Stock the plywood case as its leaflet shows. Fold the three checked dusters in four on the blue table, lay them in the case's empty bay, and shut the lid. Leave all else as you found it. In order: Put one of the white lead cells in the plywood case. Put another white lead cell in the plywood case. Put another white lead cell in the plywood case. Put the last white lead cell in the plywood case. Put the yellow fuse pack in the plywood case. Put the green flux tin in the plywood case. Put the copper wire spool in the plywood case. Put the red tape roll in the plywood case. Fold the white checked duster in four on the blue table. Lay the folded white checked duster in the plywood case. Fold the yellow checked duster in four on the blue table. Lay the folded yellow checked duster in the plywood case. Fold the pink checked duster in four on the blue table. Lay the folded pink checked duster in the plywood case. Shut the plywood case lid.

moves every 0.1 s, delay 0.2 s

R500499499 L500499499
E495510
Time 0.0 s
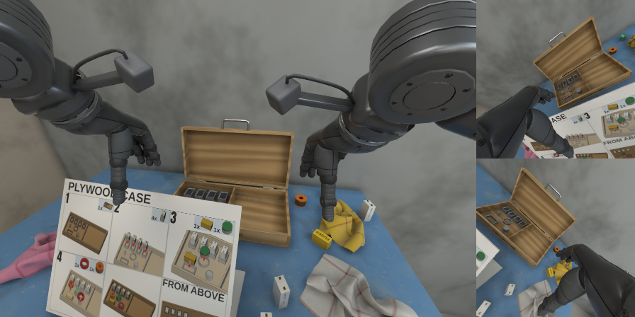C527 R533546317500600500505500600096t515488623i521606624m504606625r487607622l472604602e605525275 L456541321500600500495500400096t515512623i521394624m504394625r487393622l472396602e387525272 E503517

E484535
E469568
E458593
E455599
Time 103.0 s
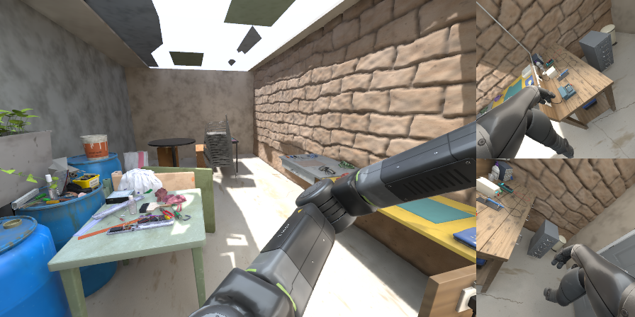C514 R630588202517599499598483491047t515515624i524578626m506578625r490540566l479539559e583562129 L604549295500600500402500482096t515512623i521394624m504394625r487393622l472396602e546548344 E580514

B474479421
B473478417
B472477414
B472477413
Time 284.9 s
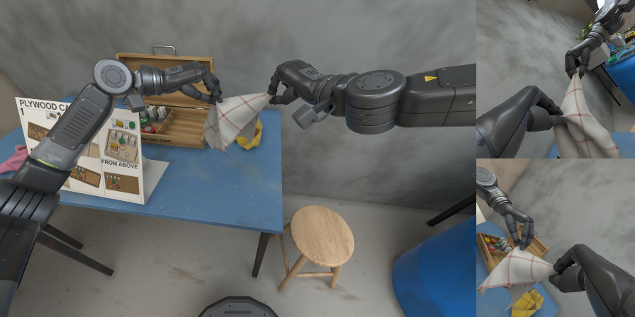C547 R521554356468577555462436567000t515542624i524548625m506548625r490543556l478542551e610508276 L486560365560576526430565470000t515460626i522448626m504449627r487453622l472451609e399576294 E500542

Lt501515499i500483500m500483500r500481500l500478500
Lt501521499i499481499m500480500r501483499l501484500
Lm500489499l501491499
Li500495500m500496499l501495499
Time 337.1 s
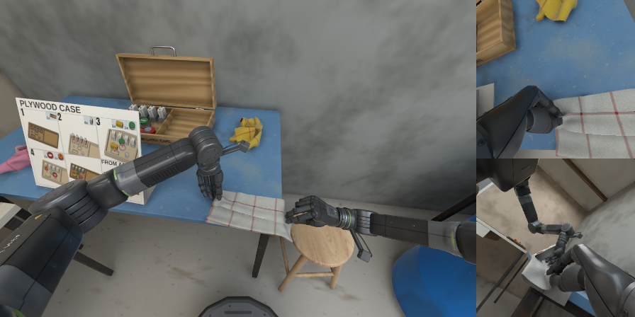C547 R541636319414550512451413507000t516541625i525549625m509550626r490540561l479540555e621577272 L484631336513587452523450416000t514460625i520451625m504452626r488453622l472451609e415585299 E500542

Rr500501497l500501498
Rl500501498
hold
Rr500501499
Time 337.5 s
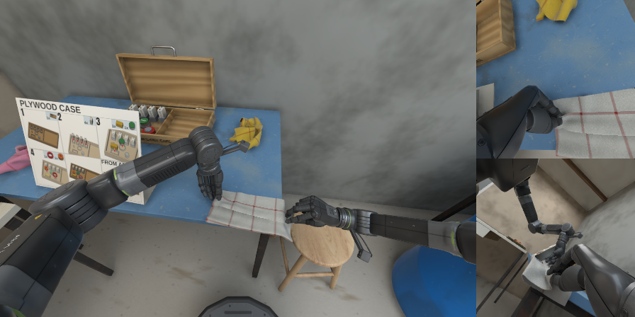C547 R541636319414550512450413507000t515541625i525549625m505549626r490540558l478541553e621577272 L484631336513587452522450416000t514460625i520451625m503453626r488453622l472451609e415585299 E500542

R500498500
R501497503r500502499e499497504 L499499501
R502497507 L498500504
R503497510 L498500506
R503497511 L499500506
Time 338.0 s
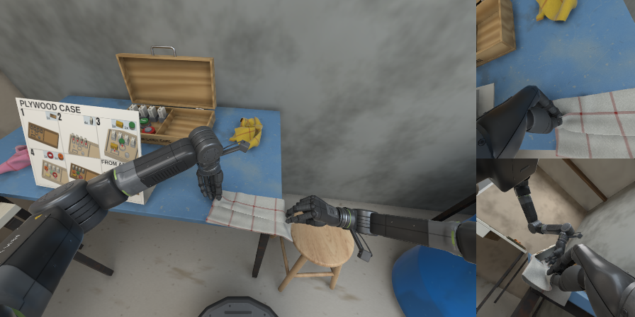C547 R541636319414550512450413507000t515541625i525549625m505549626r490542556l478542551e621577273 L484631337513587452523450416000t514460625i520451625m503453626r488453622l472451609e415585299 E500542

R503497510 L499500505
R503497510 L499500505
R503498510 L499500505
R503498510 L499500505
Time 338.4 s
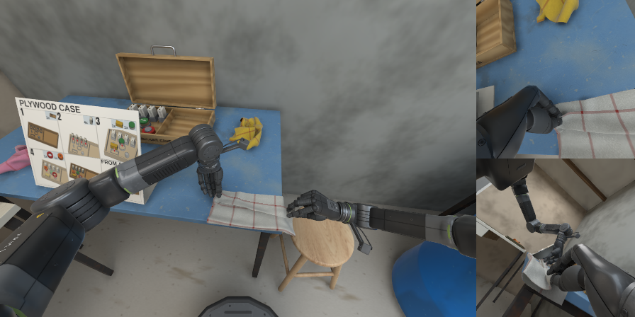C547 R542635323414550512451413507000t515541625i525549625m505549626r490543556l478542551e620576275 L484631339513586452522450416000t514460625i520451625m503453626r488453622l472451609e416585300 E500542

R503499510 L499501505
R502499510 L498501505
hold
R500499502 L499499501
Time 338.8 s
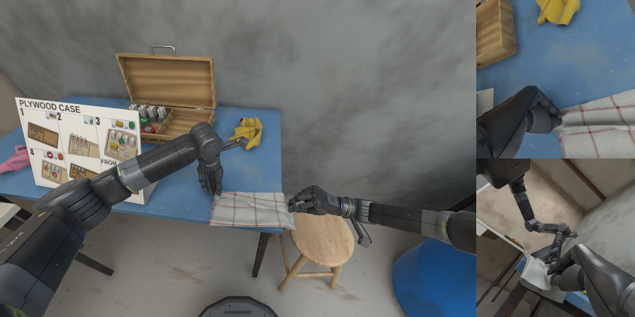C547 R544635328414550512451413507000t515541625i525549625m505549626r490543556l478542551e618577277 L484631341513586452522450416000t514460625i520451625m503453626r488453622l472451609e417585300 E500542

hold
R500499499
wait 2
R500493498500500499500 L499494494502501500500
R500488497499499498500 L499489488503502500500
